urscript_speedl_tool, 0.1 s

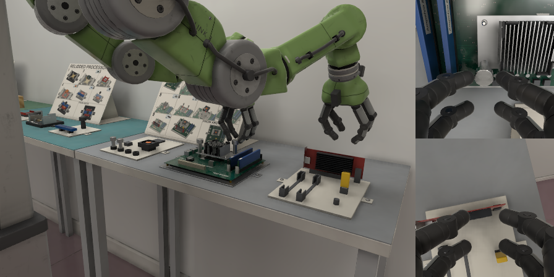R 338 173 741, 30 90 30, 71 0 -71, 30, tips 18 -23 147, 18 23 147, -18 23 147, -18 -23 147. L 94 232 928, 4 100 5, -80 0 60, 21, tips 19 18 146, 18 -19 147, -18 -19 146, -18 19 147. Base. Camera 1192, 0 25 97, 100 -1 0

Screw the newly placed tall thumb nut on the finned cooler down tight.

speedl(in_tool([0.000, 0.000, 0.000, 0.00, 0.00, 0.00]), a=5) # right
rq_move(195) # right
set_thumb([0.000, 0.000, 0.000]) # right
set_index([0.000, 0.000, 0.000]) # right
set_middle([0.000, 0.000, 0.000]) # right
set_ring([0.000, 0.000, 0.000]) # right
speedl(in_tool([0.007, 0.038, 0.002, -0.15, -0.01, -2.20]), a=5) # left
rq_move(228) # left
set_thumb([0.000, 0.000, 0.000]) # left
set_index([0.000, 0.020, 0.000]) # left
set_middle([0.000, 0.014, 0.000]) # left
set_ring([0.000, -0.010, 0.000]) # left
set_base([0.000, 0.000, 0.00])
